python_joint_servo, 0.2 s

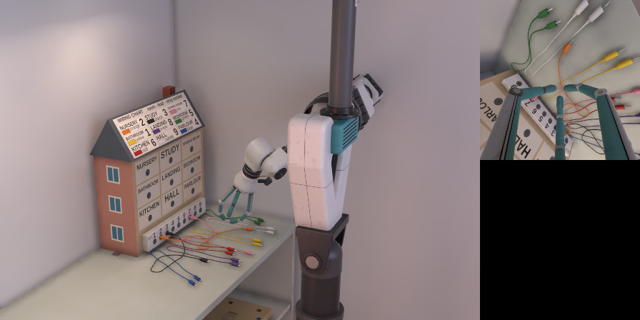R joints 63 84 -107 121 27 -46 -42, 480 -455 70, 45 -11 -89, -28 92 -26, 19, tips 0 -16 200, 13 8 200, -14 8 199. Torso joints 522. Base. Camera -472 1439 1011, 41 -85 -33, -90 -43 -1
arm.servo_j([1.107, 1.473, -1.869, 2.120, 0.475, -0.811, -0.732])
arm.gripper.move(0.019)
arm.move_thumb(0.000, -0.016, 0.200)
arm.move_index(0.013, 0.008, 0.200)
arm.move_middle(-0.014, 0.008, 0.199)
torso.move(0.522)
base.move(0.000, 0.000, 0.000)

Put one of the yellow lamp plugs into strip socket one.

arm.servo_j([1.203, 1.452, -1.844, 2.129, 0.826, -0.951, -0.527])
arm.move_middle(-0.014, 0.008, 0.200)
